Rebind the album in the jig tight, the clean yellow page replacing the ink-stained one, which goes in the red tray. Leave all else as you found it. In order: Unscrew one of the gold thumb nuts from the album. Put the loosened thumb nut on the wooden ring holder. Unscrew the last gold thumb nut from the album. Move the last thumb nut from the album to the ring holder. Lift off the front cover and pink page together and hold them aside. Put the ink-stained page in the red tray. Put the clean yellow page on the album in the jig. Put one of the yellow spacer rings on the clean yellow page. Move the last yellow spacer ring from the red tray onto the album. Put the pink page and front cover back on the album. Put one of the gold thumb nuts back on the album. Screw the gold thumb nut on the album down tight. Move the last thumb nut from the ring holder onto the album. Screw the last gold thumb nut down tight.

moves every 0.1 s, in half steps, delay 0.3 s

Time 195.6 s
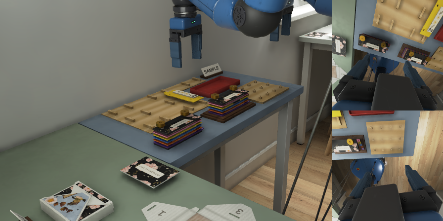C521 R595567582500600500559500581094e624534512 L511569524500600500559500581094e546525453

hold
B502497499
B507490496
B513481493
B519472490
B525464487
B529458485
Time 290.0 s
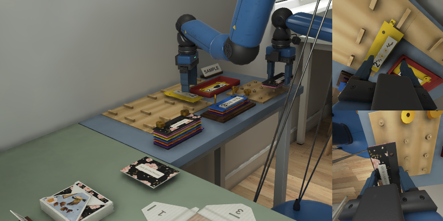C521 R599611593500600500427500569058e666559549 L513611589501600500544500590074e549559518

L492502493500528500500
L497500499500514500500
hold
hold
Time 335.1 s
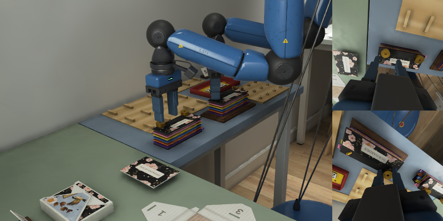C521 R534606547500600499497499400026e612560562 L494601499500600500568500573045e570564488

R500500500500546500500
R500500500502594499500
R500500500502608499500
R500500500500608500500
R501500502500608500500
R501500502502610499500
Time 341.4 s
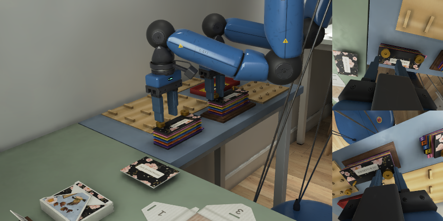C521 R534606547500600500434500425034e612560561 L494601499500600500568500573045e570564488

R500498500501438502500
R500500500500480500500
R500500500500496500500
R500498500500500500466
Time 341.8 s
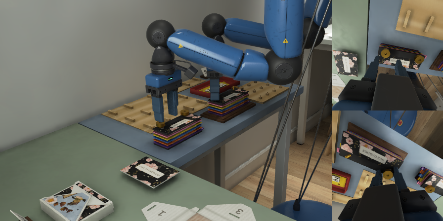C521 R534606547500600500496500400034e612560561 L494601499500600500568500573045e570564488

hold
R500500500
hold
hold
hold
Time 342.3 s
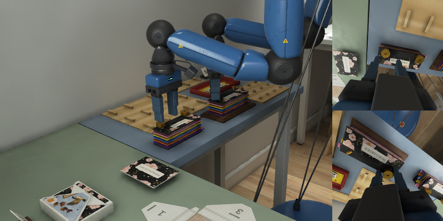C521 R534606547500600500497500400034e612560561 L494601499500600500568500573045e570564488

hold
hold
R500500500500546500500
R500500500500594500500
R500500500500608500500
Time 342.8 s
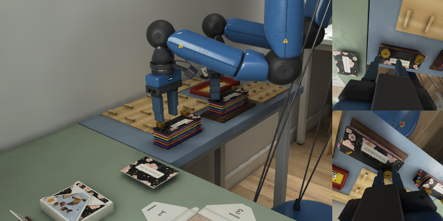C521 R534606547500600500497500400025e612560561 L494601499500600500568500573045e570564488

R500500500500608500500
R500500500500608500500
R500500500500608500500
R500500500500610500500
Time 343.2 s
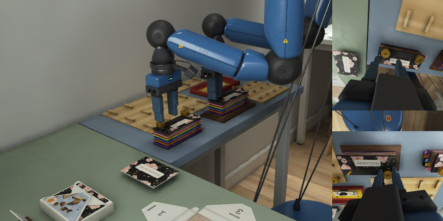C521 R534606547500600500429500430024e612560561 L494601499500600500568500573045e570564488

R501500502500610500500
R501500502500608500500
R500500500500610500500
R500500500500610500500
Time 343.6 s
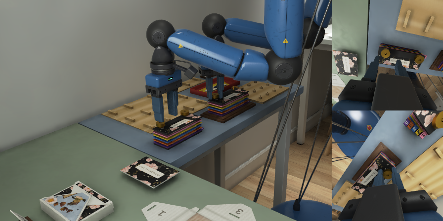C521 R534606547500600500400500506024e612560561 L494601499500600500568500573045e570564488

R500500500500608500500
R500500500500608500500
R500500500500610500500
R500500500500610500500
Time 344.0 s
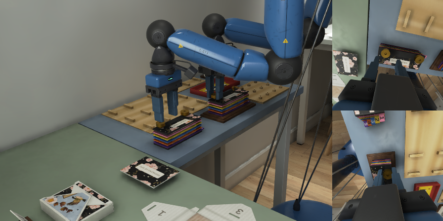C521 R534606547500600500438500578024e612560562 L494601499500600500568500573045e570564488

R502500499500608500500
R502500499500608500500
R500500500500610500500
R500500500500610500500
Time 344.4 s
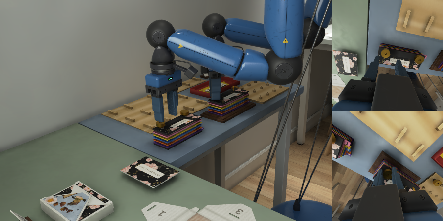C521 R534606547500600500516500599024e612560561 L494601499500600500568500573045e570564488

R500500500500608500500
R500500500500608500500
R500500500500610500500
R500500500500610500500
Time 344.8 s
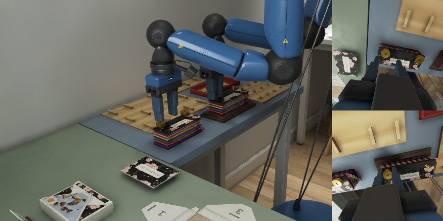C521 R534606547500600500584500554024e612560561 L494601499500600500568500573045e570564488

R500500500500610500500
R500500500500608500500
R500500500500608500500
R500500500500610500500
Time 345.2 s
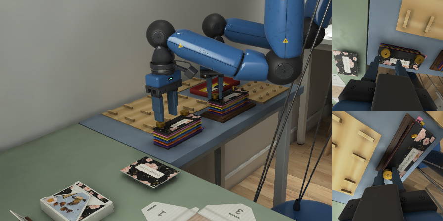C521 R534606547500600500596500473024e612560561 L494601499500600500568500573045e570564488

R500500500500602500510
R500500500500562500500
R500500500500522500500
hold
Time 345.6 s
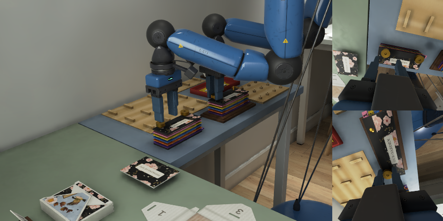C521 R534606547500600500547500412024e612560561 L494601499500600500568500573045e570564488

hold
hold
hold
hold
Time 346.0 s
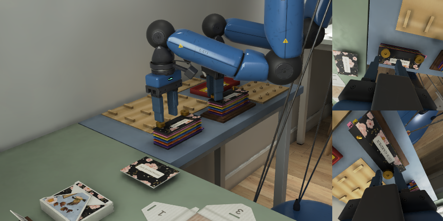C521 R534606547500600500538500408034e612560561 L494601499500600500568500573045e570564488

R500498500500454500500
R500498500500406500500
R500500500500392500500
R500500500500392500500
R500500500500390500500
R502500499500390500500
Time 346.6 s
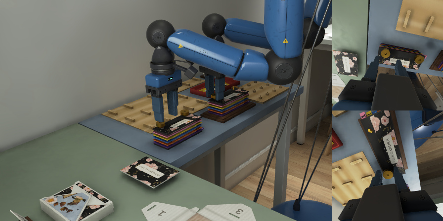C521 R534606547500600500575500434034e612560561 L494601499500600500568500573045e570564488

R502500499500392500500
R500498500500392500500
R500498500500390500500
R500500500500390500500
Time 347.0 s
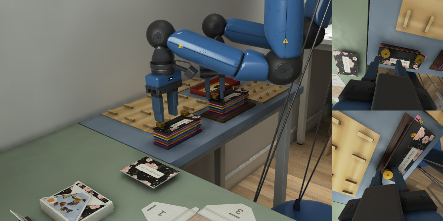C521 R534606547500600500599500511034e612560561 L494601499500600500568500573045e570564488

R500500500500392500500
R501500502500392500500
R501500502500392500500
R500500500500390500500
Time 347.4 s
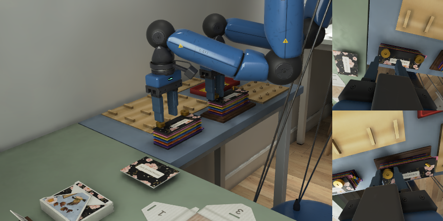C521 R534606547500600500558500581034e612560561 L494601499500600500568500573045e570564488

R499498498502390499500
R500498500502392499500
R500500500500392500500
R500500500500392500500
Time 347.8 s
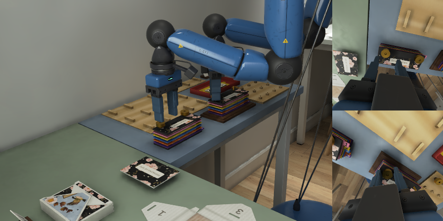C521 R534606547500600500478500598034e612560561 L494601499500600500568500573045e570564488

R500500500500390500500
R500500500500390500500
R500500500500392500500
R500500500500392500500
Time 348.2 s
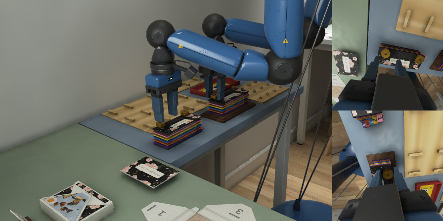C521 R534606547500600500413500550034e612560561 L494601499500600500568500573045e570564488

R500498500500390500500
R500498500500390500500
R500500500500392500500
R502500499500392500500
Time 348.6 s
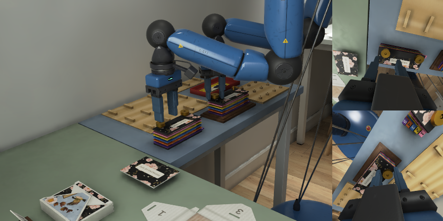C521 R534606547500600500405500469034e612560561 L494601499500600500568500573045e570564488

R502500499500392500500
R500500500500398500500
R500500500500436500500
hold
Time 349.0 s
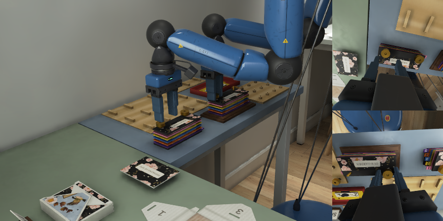C521 R534606547500600500460500408034e612560561 L494601499500600500568500573045e570564488

hold
R500500500500500500466
hold
hold
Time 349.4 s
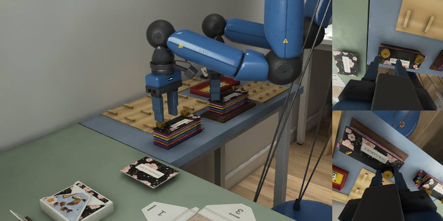C521 R534606547500600500497500400034e612560561 L494601499500600500568500573045e570564488

hold
hold
hold
hold
hold
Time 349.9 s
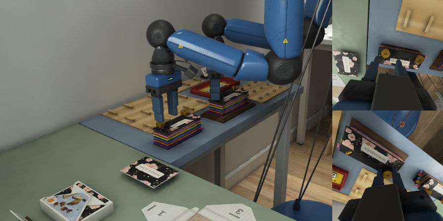C521 R534606547500600500498500400026e612560561 L494601499500600500568500573045e570564488

R501498502500548500500
R501498502500594500500
R500498500500606500500
R500498500500608500500
R500498500500610500500
R500498500500610500500
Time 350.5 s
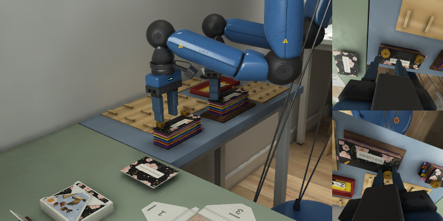C521 R534606547500600500454500411026e612560561 L494601499500600500568500573045e570564488

R500500500500610500500
R500500500500608500500
R500498500500608500500
R500498500500610500500
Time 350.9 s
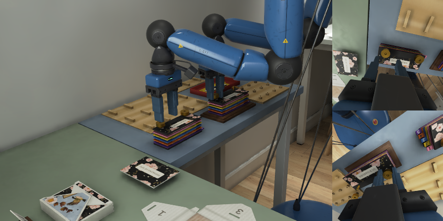C521 R534606547500600500403500475026e612560562 L494601499500600500568500573045e570564488

R500498500500610500500
R500498500500608500500
R500498500502608499500
R500498500502610499500
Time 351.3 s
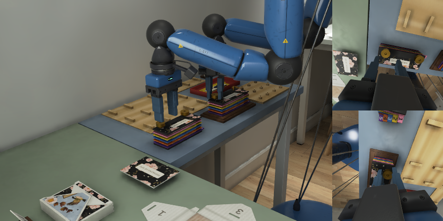C521 R534606547500600499417500555026e612560562 L494601499500600500568500573045e570564488

R500498500500610500500
R500498500500608500500
R500498500500608500500
R500498500500610500500
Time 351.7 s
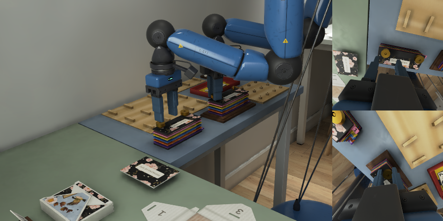C521 R534606547500600500485500599026e612560562 L494601499500600500568500573045e570564488

R500498500500610500500
R500498500500608500500
R500498500500610500500
R500498500500610500500
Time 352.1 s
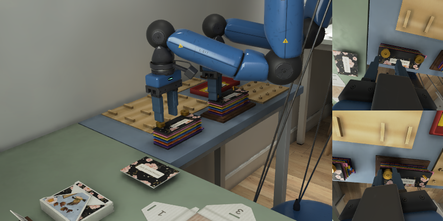C521 R534606547500600500564500577026e612560562 L494601499500600500568500573045e570564488

R500498500500608500500
R500498500500608500500
R500498500500610500500
R500500500500610500500
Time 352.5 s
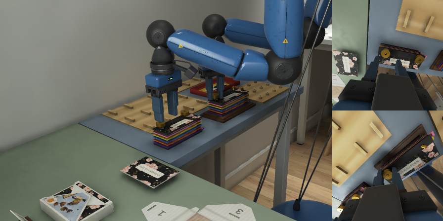C521 R534606547500600500600500504026e612560561 L494601499500600500568500573045e570564488

R500500500500608500500
R502498499500600500510
R502498499500564500508
hold
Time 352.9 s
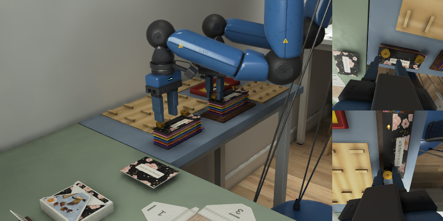C521 R534606547500600500570500429026e612560561 L494601499500600500568500573045e570564488

hold
R500500500
hold
hold
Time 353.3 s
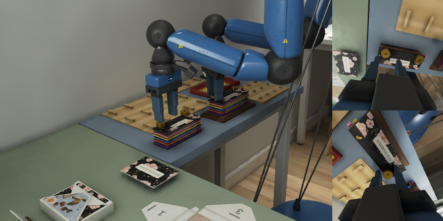C521 R534606547500600500538500408034e612560561 L494601499500600500568500573045e570564488

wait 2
R500500500500454500500
R500500500500408500500
R500498500500392500500
R500498500500392500500
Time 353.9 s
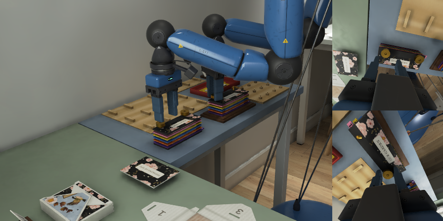C521 R534606547500600500551500414034e612560561 L494601499500600500568500573045e570564488

R500500500500392500500
R500500500500390500500
R501500502500390500500
R501500502500392500500
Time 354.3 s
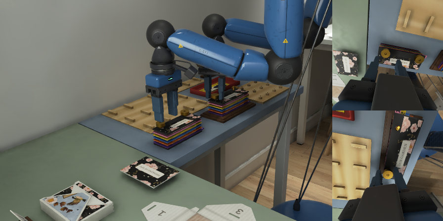C521 R534606547500600500598500480034e612560561 L494601499500600500568500573045e570564488

R500500500500392500500
R502498499500390500500
R502498499500390500500
R500500500500392500500
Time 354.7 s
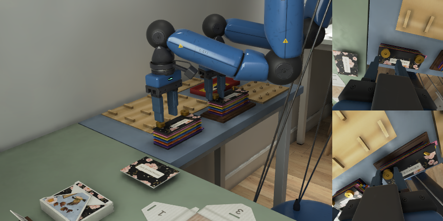C521 R534606547500600500581500559034e612560562 L494601499500600500568500573045e570564488

R500500500500392500500
R500500500500390500500
R500500500500390500500
R500500500500392500500
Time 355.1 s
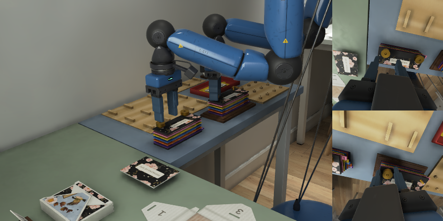C521 R534606547500600500510500600034e612560562 L494601499500600500568500573045e570564488

R500498500500392500500
R500498500500392500500
R500500500501392502500
R500500500501390502500
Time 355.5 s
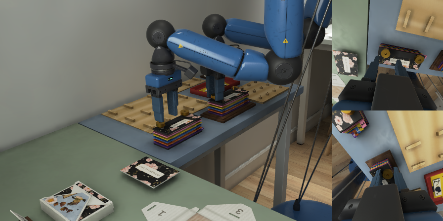C521 R534606547500600499433500574034e612560562 L494601499500600500568500573045e570564488

R500500500502390499500
R500498500502392499500
R500500500500392500500
R500500500500392500500
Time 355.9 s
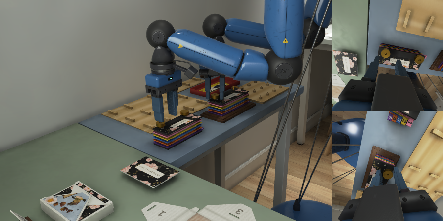C521 R534606547500600500400500499034e612560561 L494601499500600500568500573045e570564488

R500500500500390500500
R502500499500390500500
R502500499500392500500
R500498500500400500500
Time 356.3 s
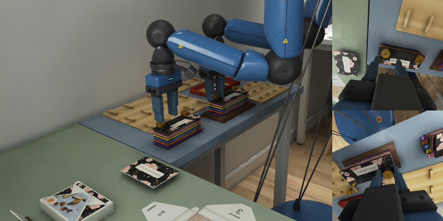C521 R534606547500600500434500425034e612560561 L494601499500600500568500573045e570564488

R500498500500438500500
R500500500500478500500
hold
R500500500500500500466
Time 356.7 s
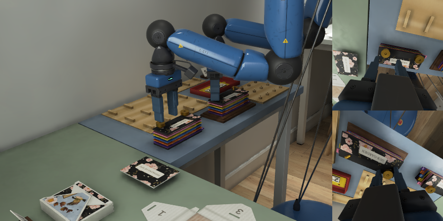C521 R534606547500600500496500400034e612560561 L494601499500600500568500573045e570564488

hold
hold
hold
hold
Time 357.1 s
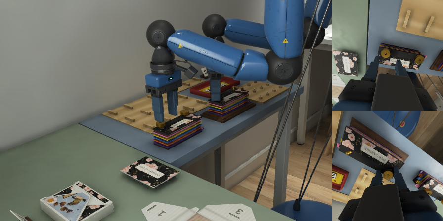C521 R534606547500600500498500400030e612560561 L494601499500600500568500573045e570564488

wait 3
R500498500500548500500
R500500500500594500500
R500500500500608500500
R500498500500608500500
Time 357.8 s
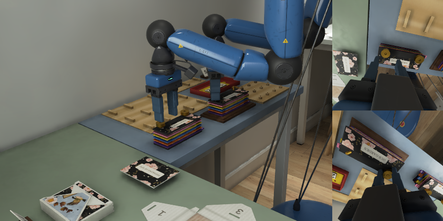C521 R534606547500600500492500400025e612560561 L494601499500600500568500573045e570564488

R500500500500608500500
R500500500500610500500
R500500500500610500500
R500500500500608500500
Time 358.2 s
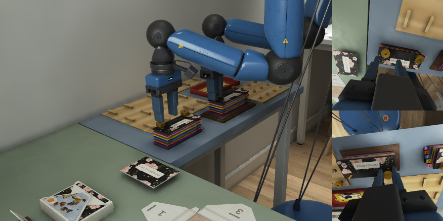C521 R534606547500600500422500438025e612560561 L494601499500600500568500573045e570564488

R500500500500608500500
R500500500500610500500
R500500500500610500500
R500500500500610500500
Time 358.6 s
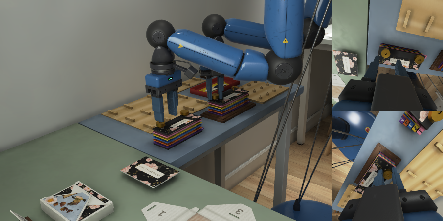C521 R534606547500600500401500516025e612560561 L494601499500600500568500573045e570564488

R500500500500610500500
R500500500500610500500
R502500499500610500500
R502500499500604500500
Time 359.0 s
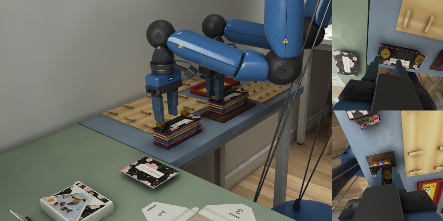C521 R534606547500600500446500584025e612560562 L494601499500600500568500573045e570564488

R502500499500566500500
hold
R500500500500508500500
hold
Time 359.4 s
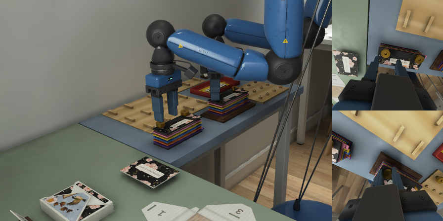C521 R534606547500600500518500598025e612560561 L494601499500600500568500573045e570564488

hold
R500500500500504500515
hold
hold
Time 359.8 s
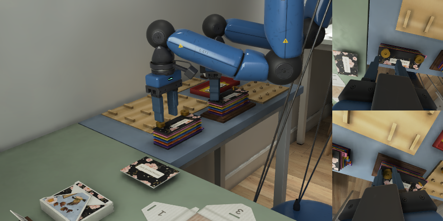C521 R534606547500600500522500598025e612560562 L494601499500600500568500573045e570564488

hold
R500496500500498500500
R500482500500484500500
R501470502500470500500
R507478512500464500500
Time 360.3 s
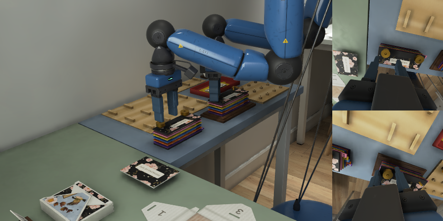C521 R534607547500600500523500597040e612560561 L494601499500600500568500573045e570564488

R515492526500462500500
R526500549500462500500
R539500572500462500500
R547500586500462500500
